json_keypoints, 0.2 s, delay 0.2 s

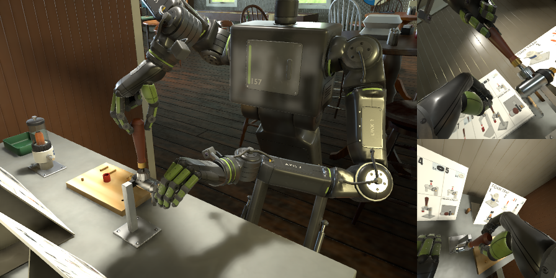R 516 -128 1126, 0 -1 -100, 72 -69 1, 21, tips 14 29 124, 23 63 125, 7 66 125, -10 43 56, -22 42 51. L 564 -34 1000, 81 -28 -51, -48 17 -86, 0, tips 15 -41 124, 21 -51 125, 4 -50 125, -12 -51 122, -28 -53 109. Base. Camera 979 357 1393, -76 -50 -42, -54 84 -2
{"right": {"points": [516.0, -126.4, 1245.9, 501.1, -113.7, 1125.8, 530.9, -142.1, 1126.1], "thumb": [14.3, 28.6, 123.8], "index": [23.1, 63.5, 125.4], "middle": [6.8, 66.2, 125.0], "ring": [-9.7, 42.6, 55.9], "little": [-21.9, 41.5, 50.8]}, "left": {"points": [466.4, 0.4, 1061.0, 559.2, -32.0, 991.4, 568.8, -35.4, 1008.6], "thumb": [14.9, -40.9, 123.6], "index": [21.2, -51.1, 125.3], "middle": [4.3, -49.9, 124.7], "ring": [-12.3, -50.8, 121.7], "little": [-28.0, -53.1, 109.0]}, "base": [0.0, 0.0, 0.000]}

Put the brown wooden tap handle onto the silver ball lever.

{"right": {"points": [520.2, -125.7, 1245.7, 518.6, -113.2, 1125.7, 518.2, -138.7, 1125.8], "thumb": [16.8, 39.0, 121.0], "index": [22.2, 58.5, 124.0], "middle": [6.7, 59.8, 122.6], "ring": [-9.8, 42.8, 55.8], "little": [-21.3, 40.9, 51.3]}, "left": {"points": [467.1, 0.9, 1060.5, 559.9, -31.4, 990.9, 569.5, -34.9, 1008.1], "thumb": [15.7, -44.0, 122.7], "index": [20.8, -48.1, 124.7], "middle": [4.4, -49.8, 125.1], "ring": [-12.3, -51.1, 121.7], "little": [-27.9, -53.3, 109.0]}}
